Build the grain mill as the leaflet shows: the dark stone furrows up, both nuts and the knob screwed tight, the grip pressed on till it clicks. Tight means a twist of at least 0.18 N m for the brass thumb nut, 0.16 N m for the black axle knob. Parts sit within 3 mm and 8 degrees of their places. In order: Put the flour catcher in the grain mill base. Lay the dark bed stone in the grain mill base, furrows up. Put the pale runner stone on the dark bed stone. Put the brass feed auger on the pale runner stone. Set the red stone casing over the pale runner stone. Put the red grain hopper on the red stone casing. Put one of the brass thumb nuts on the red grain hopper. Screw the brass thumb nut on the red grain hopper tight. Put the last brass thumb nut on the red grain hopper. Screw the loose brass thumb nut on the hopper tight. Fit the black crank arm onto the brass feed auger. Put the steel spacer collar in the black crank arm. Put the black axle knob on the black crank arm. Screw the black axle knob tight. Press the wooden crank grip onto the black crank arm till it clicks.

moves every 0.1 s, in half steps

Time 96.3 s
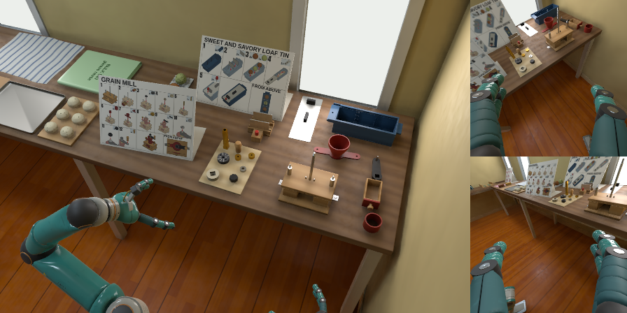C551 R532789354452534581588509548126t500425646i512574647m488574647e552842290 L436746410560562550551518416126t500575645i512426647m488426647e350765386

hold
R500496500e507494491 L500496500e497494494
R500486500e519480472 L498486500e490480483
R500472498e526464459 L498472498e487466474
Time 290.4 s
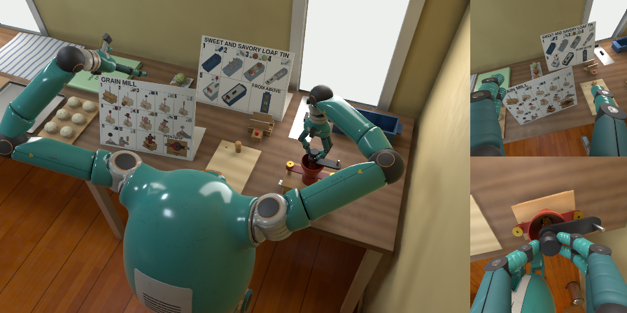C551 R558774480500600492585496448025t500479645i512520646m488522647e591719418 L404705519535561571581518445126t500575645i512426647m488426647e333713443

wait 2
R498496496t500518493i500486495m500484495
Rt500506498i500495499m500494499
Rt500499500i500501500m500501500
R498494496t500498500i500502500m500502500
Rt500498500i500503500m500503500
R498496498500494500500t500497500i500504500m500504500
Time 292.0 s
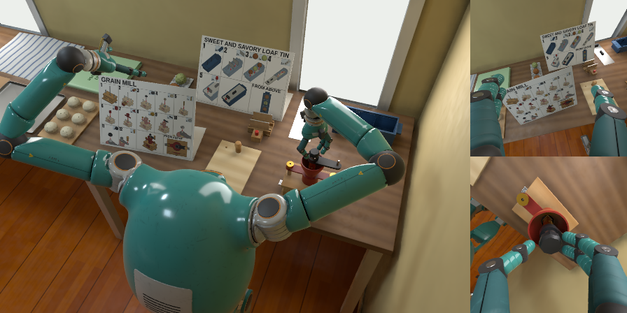C551 R557773479507600497585496552041t500471646i512528647m488528647e592720417 L404705518535561571581518445126t500575645i512426647m488426647e333713443

R502502498500410502500
R502500498500416500500t500505500i500495500m500495500
R500500498500448500500t500506500i500494500m500494500
R500502500i500494500m500494500
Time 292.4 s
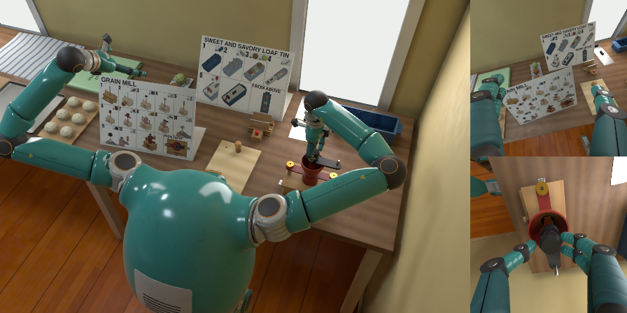C551 R558774479508600501544495590034t500474646i512525647m488525647e593721416 L404705518535561571581518445126t500575645i512426647m488426647e333713443

Rt500506500i500499500m500494500
Rt500506500m500500499
Rt500504499i500495499m500496499
Rt500513495i500487496m500488496
Rt500521490i500480493m500480493
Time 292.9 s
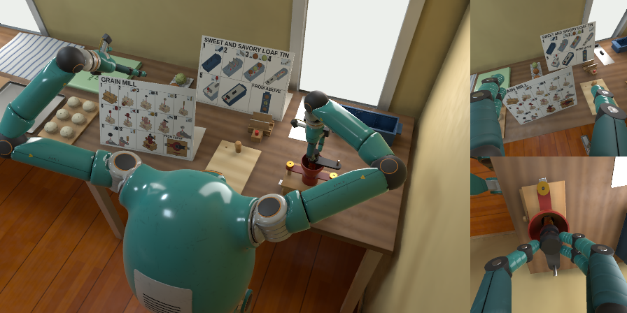C551 R558774479508600501544496590028t500478646i512524647m488524647e593721416 L404705518535561571581518445126t500575645i512426647m488426647e333713443

hold
Rt500516493i500486495m500485495
Rt500518493i500484495m500484495
R500500500500506500500t500521491i500481494m500481494
R500500500500544500500t500523490i500480493m500480493e495492506
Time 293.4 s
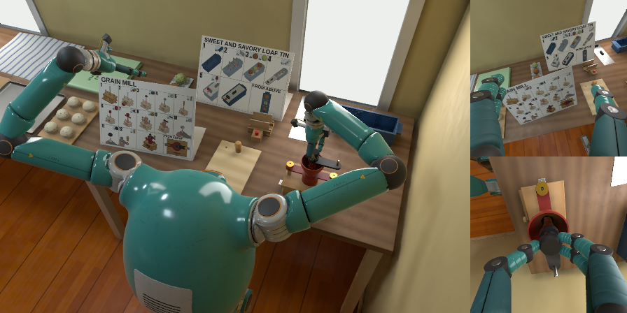C551 R558774479508600501549495587025t500479645i512521646m488522646e593721416 L404705518535561571581518445126t500575645i512426647m488426647e333713443

R498498500500578498500t500520491i500483494m500482494
R498498500500560498500t500521491i500483494m500481494
R500498498498524500500t500522490i500482494m500479493
Ri500483494
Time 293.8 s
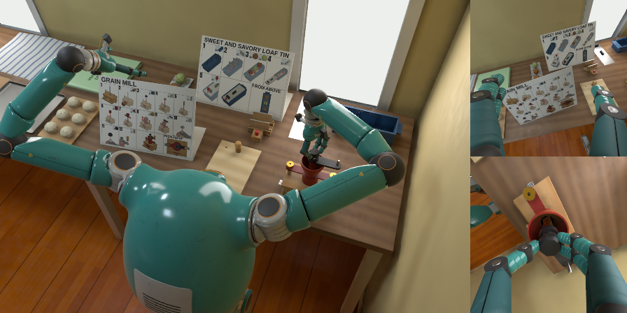C551 R557774479508600498574495567025t500479645i512520646m488522647e592720417 L404705519535561571581518445126t500575645i512426647m488426647e333713442

hold
Rt500517493i500487496m500484495
Rt500506498i500496499m500495499
R500496496t500499500i500501500m500501500
Rt500498500i500502500m500502500
Rt500497500i500503500m500502500
Rt500496500i500503500m500503500
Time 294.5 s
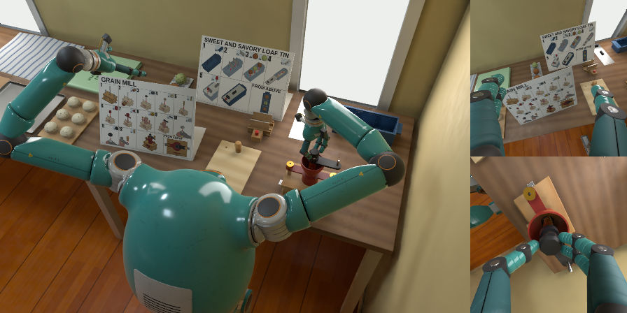C551 R557774479508600497575496566031t500477645i512523647m488526647e592720417 L404705518535561571581518445126t500575645i512426647m488426647e333713442

Rt500491500i500509499m500508499
Ri500510499m500506499
Rt500494500i500508500
R500494502i500502500m500501500
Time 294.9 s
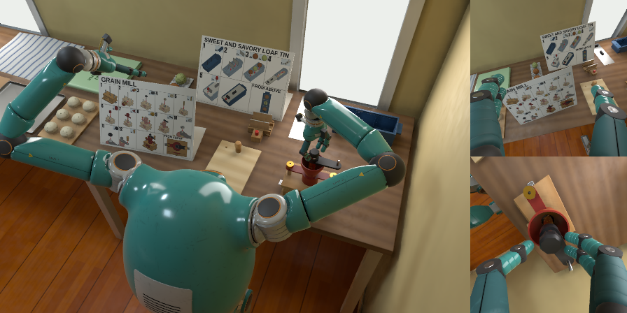C551 R558774479508600497575496566047t500468645i512533646m488532646e592720417 L404705518535561571581518445126t500575645i512426647m488426647e333713442

R498470504
R489446507t500501500i500497500m500498500
R463454524502502500500t500504500i500498500m500497500
R437478544500504500500t500502500i500498500m500498500e471482563
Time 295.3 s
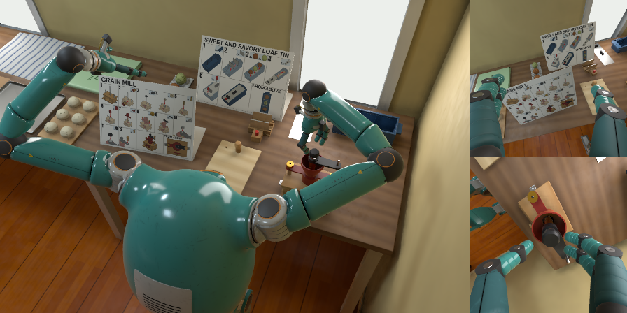C551 R554765481508600498576496565046t500468645i512532646m488531646e590718421 L404705518535561571581519445126t500575645i512426647m488426647e333713442

R424500556500506500500t500505500i500497500m500496500
R422516558500508500500t500499500i500499500m500500501
R424530554502512500500m500501500
R429542549504516500500
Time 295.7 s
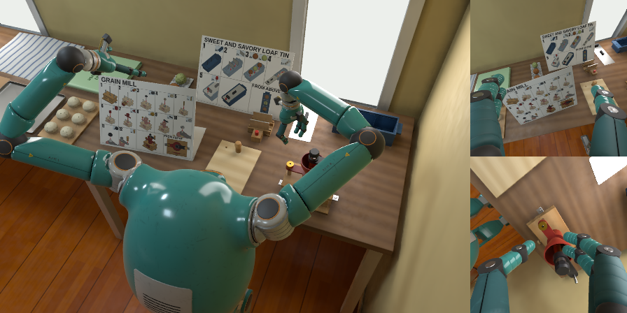C551 R537768493507600497580496560043t500470645i512530646m488529647e581717439 L404705518535561571581518445126t500575645i512426647m488426647e333713443

R431552545504518500500
R433558545502522500500
R433562545502526502500e454522558
R435560544504528502500
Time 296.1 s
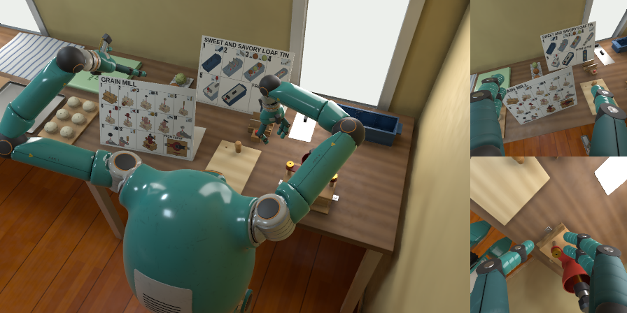C551 R522781503506600497589496546044t500469645i512530646m488530646e571722453 L404705518535561571581519445126t500575645i512426647m488426647e333713443

R433558543506530503500
R433560543504534502500
R435560546504538502500
R439558550504542502500
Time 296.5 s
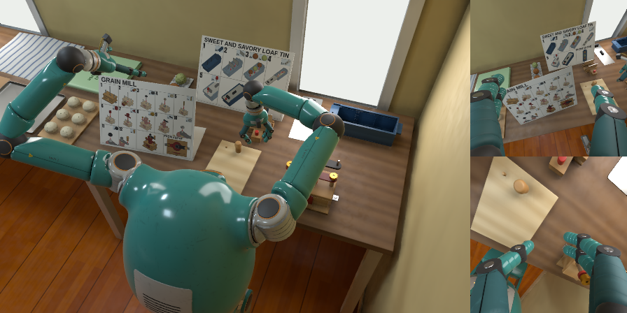C551 R508794513504600498598496522044t500469645i512530646m488530646e559729464 L404705518535561571581519445126t500575645i512426647m488426647e333713443

R440556552506544503500
R442556556506548503500
R444556558504552504500
R448552557504550504500
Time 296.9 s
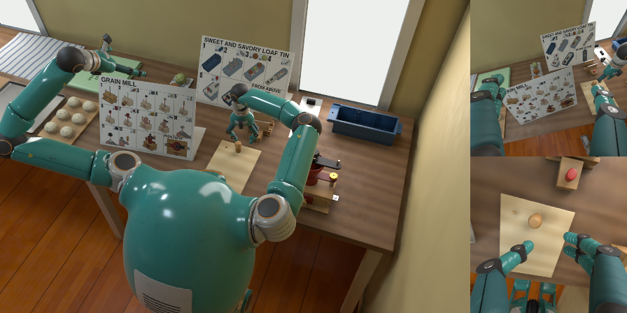C551 R495806526501600499599499485044t500469645i512530646m488530646e545737472 L404705518535561571581519445126t500575645i512426647m488426647e333713443

R468534535502530502500
R489512511502510500500
hold
hold
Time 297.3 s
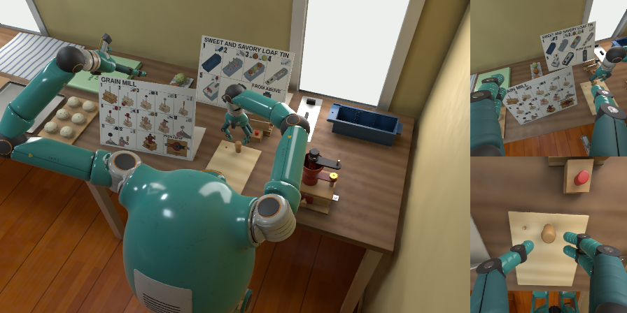C551 R491810530500600500596500472044t500469645i512530646m488530646e538741474 L404705518535561571581518445126t500575645i512426647m488426647e333713442

R500516502
R498532504
R498538502
R500534500
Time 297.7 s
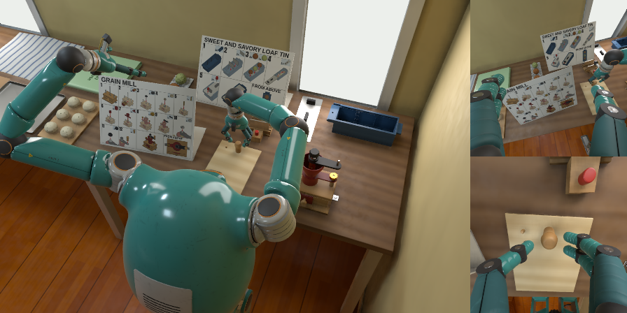C551 R491816531500600500596500472044t500469645i512530646m488530646e538744475 L404705518535561571581518445126t500575645i512426647m488426647e333713442

R500534498
R500532500t500504500i500497500m500496500
R500522500i500496500m500495500
R500510500t500504500
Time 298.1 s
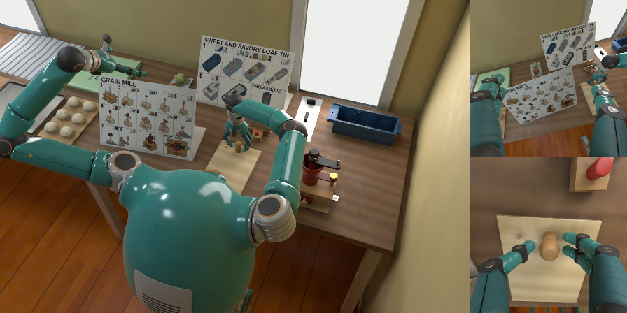C551 R491822530500600500596500472039t500472645i512528646m488528646e537748475 L404705518535561571581518445126t500575645i512426647m488426647e333713442

Rt500504500i500496500m500495500
Rt500504500i500496500m500495500
Rt500504500i500496500
Rt500504500i500496500m500495500
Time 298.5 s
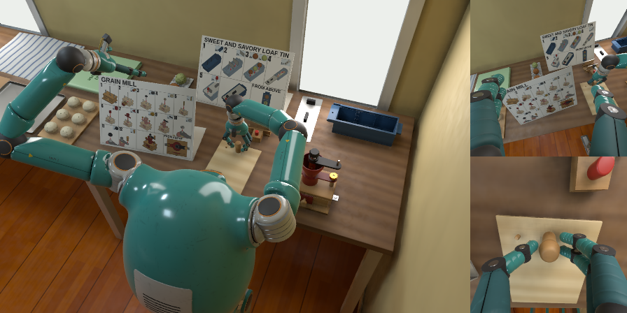C551 R491822530500600500596500472031t500476645i512524646m488523646e537748475 L404705518535561571581518445126t500575645i512426647m488426647e333713442

Rt500504500i500496500m500495500
Rt500504500i500496500
Rt500504500i500496500m500495500
Rt500504500i500496500m500495500
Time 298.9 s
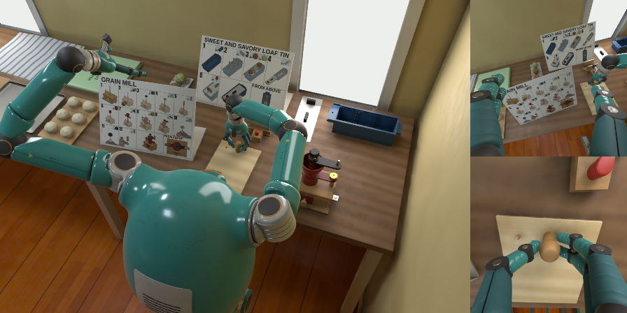C551 R491822530500600500596500472020t500481645i512519646m488517646e537748475 L404705518535561571581518445126t500575645i512426647m488426647e333713442

Rt500504500i500496500
Rt500499500i500496500m500501500
Rt500501499i500501500m500499499
R500498500t500510496i500495498m500492497
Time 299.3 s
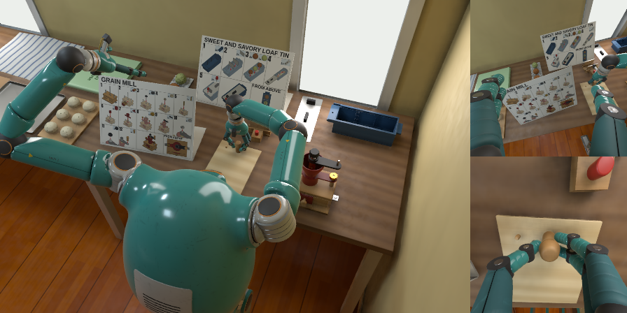C551 R491822530500600500596500472018t500481645i512517646m488516647e537748475 L404705518535561571581518445126t500575645i512426647m488426647e333713442

R500488500t500517493i500490496m500487495
R500472500t500514495m500489497
R500456500t500514494i500488496m500487495
R500450500
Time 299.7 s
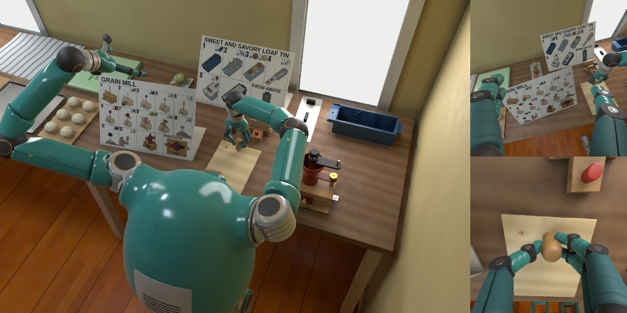C551 R491817530500600500596500472013t500485644i512516646m488514646e538744474 L404705518535561571581518445126t500575645i512426647m488426647e333713442

R500466500t500515494m500486495
hold
Ri500488495
Rt500516493m500486494
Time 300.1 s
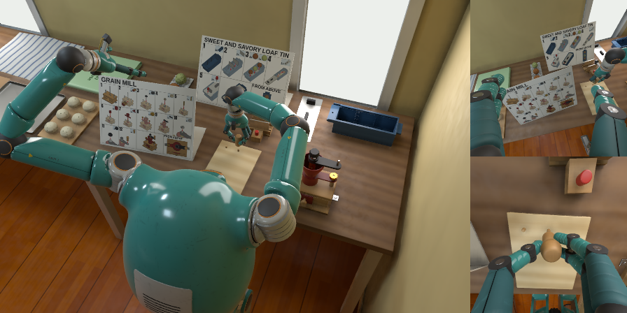C551 R491812530500600500596500472013t500485644i512516646m488514646e538742474 L404705518535561571581518445126t500575645i512426647m488426647e333713442

R506498499i500487495m500485494
R539486488500504500500t500517493
R576472480500508500500
R593464475498512500500t500518492i500486495e580466468
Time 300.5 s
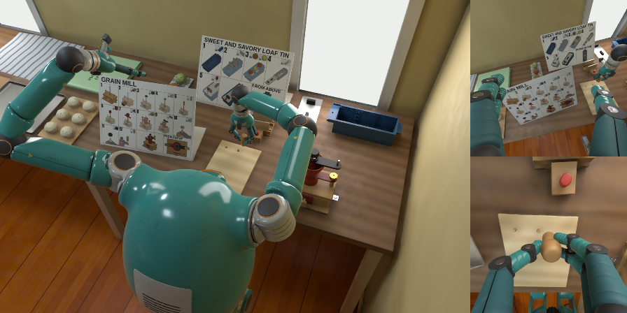C551 R499809528500600500595500469013t500485645i512515646m488514646e546740472 L404705518535561571581518445126t500575645i512426647m488426647e333713442

R593460475498514500500m500484493
R589456479498516500500t500519491i500485494m500483493
R588454481498516500500
R589454479498520500500t500520490i500484493m500482492
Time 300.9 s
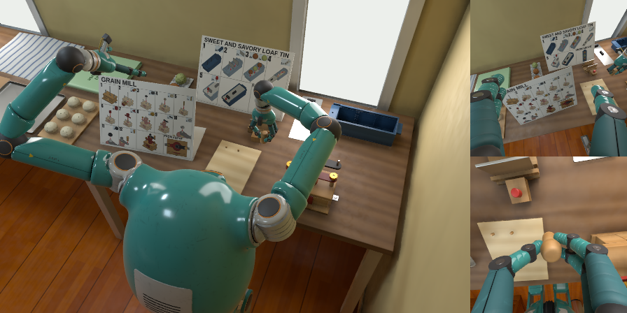C551 R519800523500600500591500459013t500485645i512515646m488514646e562733463 L404705518535561571581518445126t500575645i512426647m488426647e333713443

R589452477498522500500
R587452477498524498500
R585452473498524498500
R584452466498528500500
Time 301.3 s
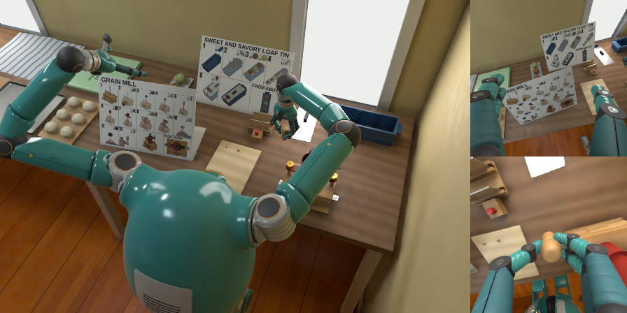C551 R538790518500600499582499443012t500485644i512515646m488514646e573727453 L404705518535561571581518445126t500575645i512426647m488426647e333713443

R582454462496530500500
R581456458496532498500
R579456454498534498500e534472441
R576456448498536498500e533472437
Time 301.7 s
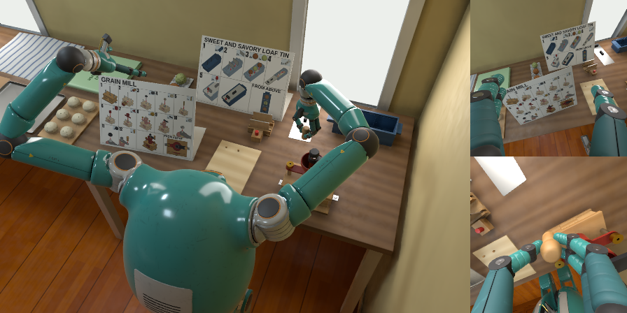C551 R556780508500600497566498425012t500485644i512515646m488514646e582722440 L404705518535561571581518445126t500575645i512426647m488426647e333713443

R570458441498538498500e531476435
R564464430496540498500
R554462425496542496500
R547462418496546496500
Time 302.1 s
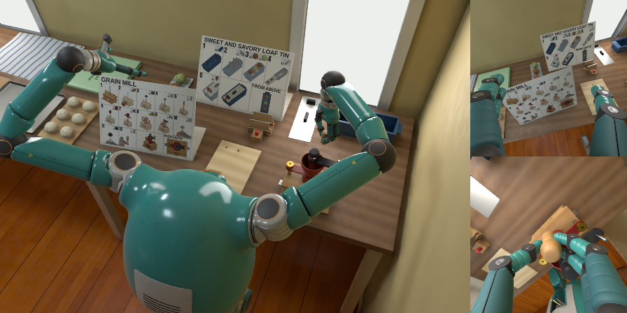C551 R570771494501600495541495409012t500485644i512515646m488514646e588718425 L404705518535561571581518445126t500575645i512426647m488426647e333713442

R539464414496548496500
R532468409496548496500
R523472414496546496500
R514482447498530498500
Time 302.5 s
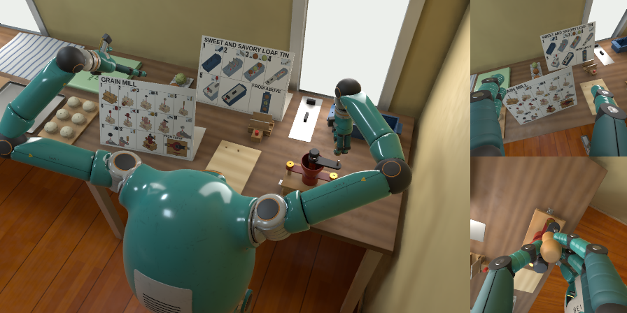C551 R576765477502600494510494401012t500485644i512515646m488514646e592715406 L404705518535561571581518445126t500575645i512426647m488426647e333713442

R504494482
hold
hold
hold
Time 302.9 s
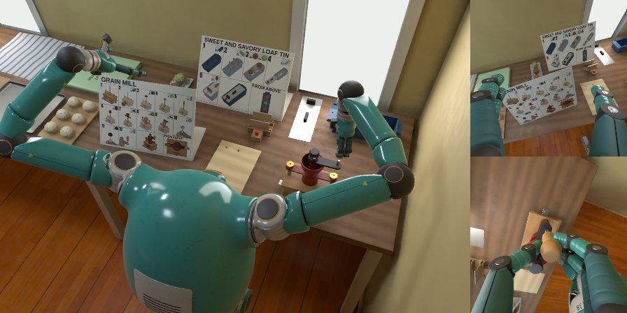C551 R577763472502600493501493400012t500485644i512515646m488514646e593715404 L404705518535561571581518445126t500575645i512426647m488426647e333713442

hold
R502512500500500504500
R504526502501500508500
R506530501501500508500
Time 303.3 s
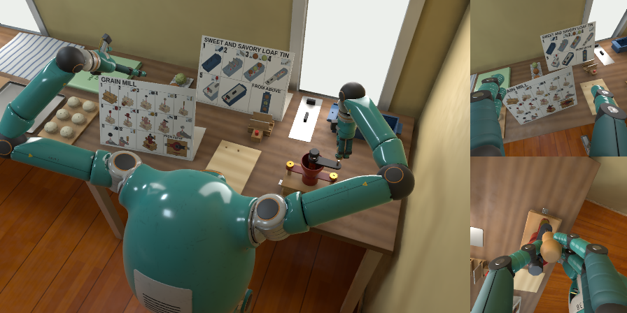C551 R578765472500600493501493400012t500485644i512515646m488514646e593716404 L404705518535561571581518445126t500575645i512426647m488426647e333713442

R506526501m500481491
R502522500502500502500
R498518500
R500510500
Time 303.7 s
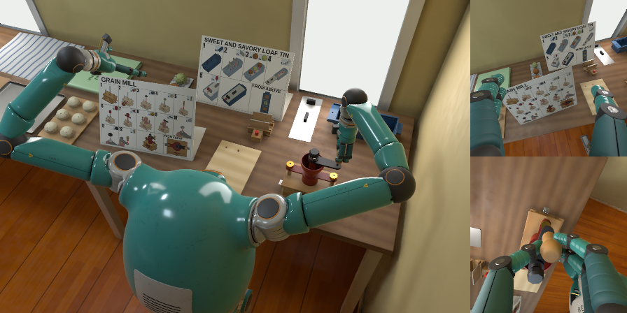C551 R578771472496600494501494400012t500485644i512515646m488514646e594718403 L404705518535561571581518445126t500575645i512426647m488426647e333713442

hold
hold
hold
R498510500
R498522500
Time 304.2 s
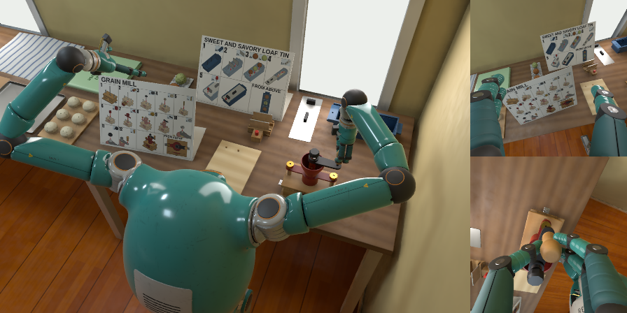C551 R578772472496600494501494400012t500485644i512515646m488514646e594718403 L404705518535561571581518445126t500575645i512426647m488426647e333713442

R500524500
R500518500
R500516500
R500514500
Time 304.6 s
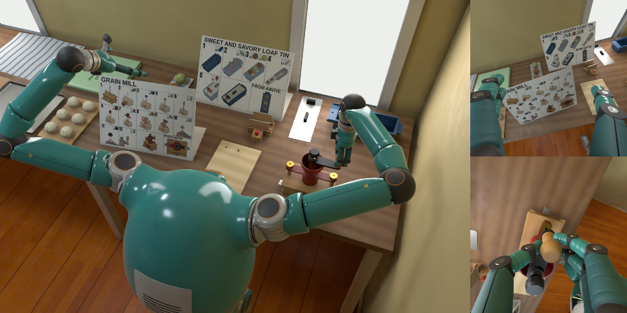C551 R578776473496600494501494400012t500485644i512515646m488514646e594719403 L404705518535561571581518445126t500575645i512426647m488426647e333713442

R500516500
R500520500
R500524498
R498526498e502500500
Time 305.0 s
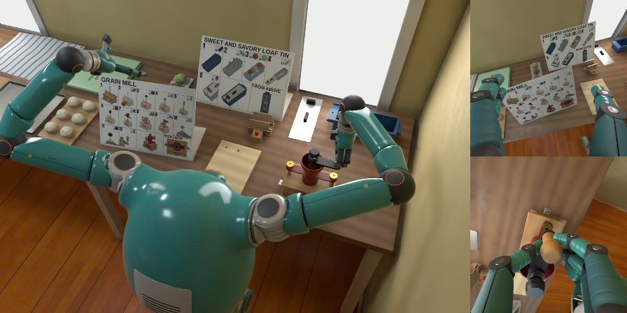C551 R578777473497600495502495400011t500486644i512515645m488513645e594719403 L404705518535561571581518445126t500575645i512426647m488426647e333713442

Rt500521490m500483493e500498500
hold
hold
hold
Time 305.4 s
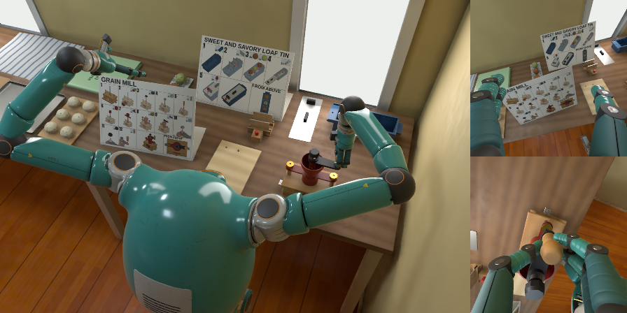C551 R578778473497600495502495400011t500486644i512515645m488513645e594719403 L404705518535561571581518445126t500575645i512426647m488426647e333713443

R500512498
R500504498
R500498498
R500492498
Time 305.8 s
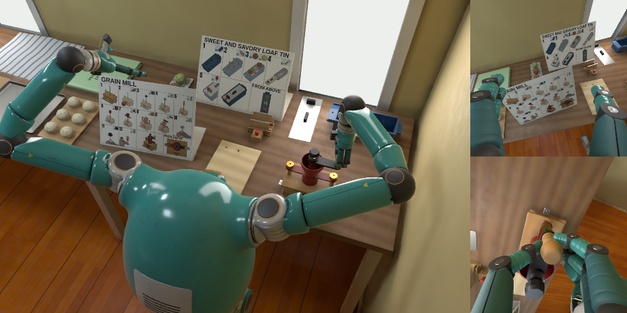C551 R578777473496600494502494400011t500485644i512515645m488513645e594719403 L404705518535561571581518445126t500575645i512426647m488426647e333713443

R500488500
R502484500
R500488500
hold
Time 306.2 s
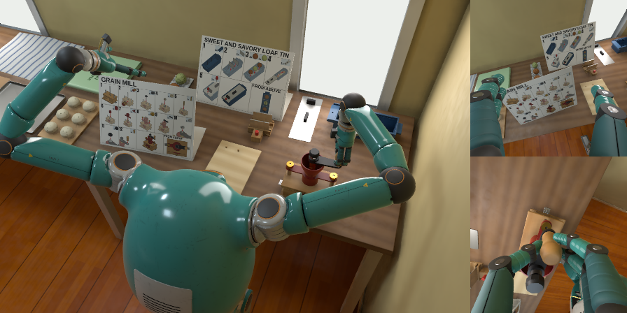C551 R578775473496600494502494400012t500485644i512514645m488513646e594718403 L404705518535561571581518445126t500575645i512426647m488426647e333713442

hold
R502504500
R502508498
hold
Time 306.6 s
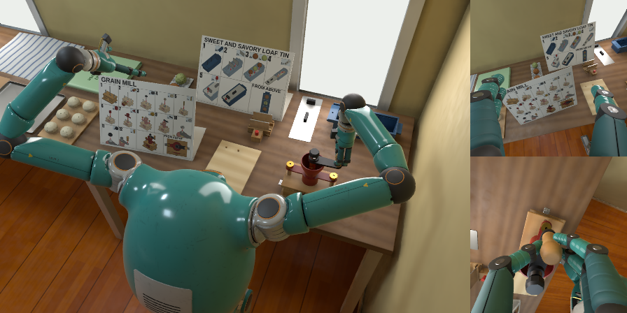C551 R578776472497600494501494400012t500485644i512515645m488513646e594718403 L404705518535561571581518445126t500575645i512426647m488426647e333713442

R500502500
hold
hold
Rt500511496i500492498m500491497
R500498500t500499500i500499500m500499500
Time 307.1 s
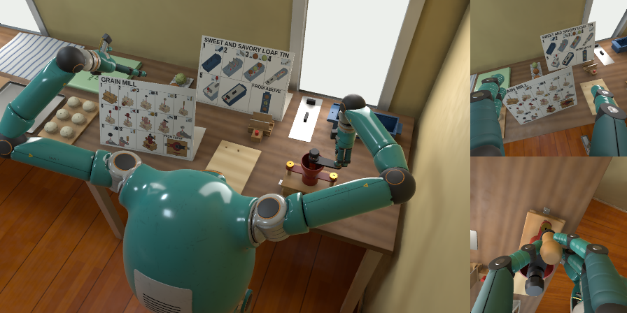C551 R578776472497600494501494400012t500485644i512515645m488513646e594718403 L404705518535561571581518445126t500575645i512426647m488426647e333713442

Rt500499500i500501500m500501500
Rt500498500i500502500m500503500
Rt500497500i500504500m500504500
Rt500492500i500509500m500510500
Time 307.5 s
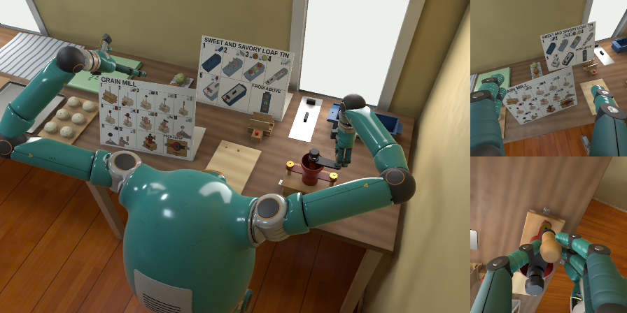C551 R578776472497600494501494400020t500481645i512519646m488517646e594718403 L404705518535561571581518445126t500575645i512426647m488426647e333713442

Rt500486500i500517500m500516500
R500500500i500513500m500513500
Ri500507500
Rt500497500
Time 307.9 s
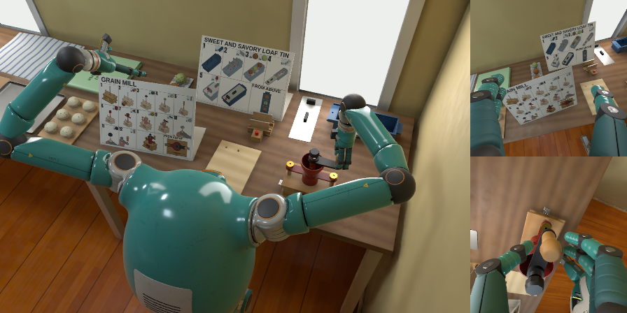C551 R578776472496600494501494400046t500469645i512532646m488531646e594718403 L404705518535561571581518445126t500575645i512426647m488426647e333713442

R500496500i500500501
R500470502
R500444504
R484440516506500499500
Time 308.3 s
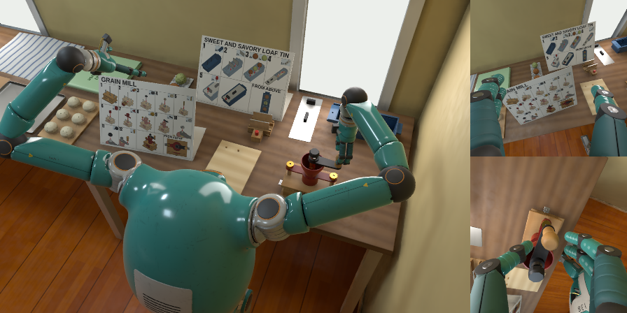C551 R578768473497600495501495400047t500468645i512532647m488532646e593717403 L404705518535561571581519445126t500575645i512426647m488426647e333713442

R467448531512500497500t500499501
R445462543516500498500
R430474553522500498500
R426480557524500497500e491482531
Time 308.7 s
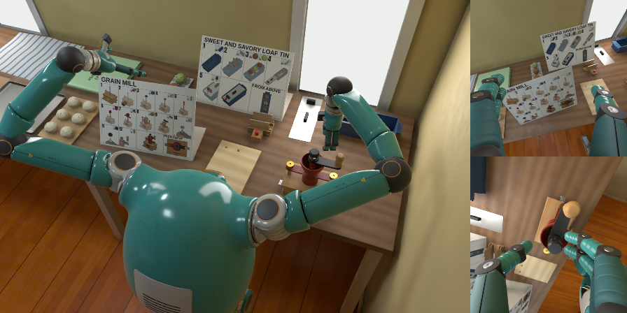C551 R565760484499600509501509400048t500467646i512532647m488532646e592714408 L404705518535561571581518445126t500575645i512426647m488426647e333713442

R426480557524500497500e486480537
R426480557524500497500e484482539
R426482557524500497500
R426480557526500497500
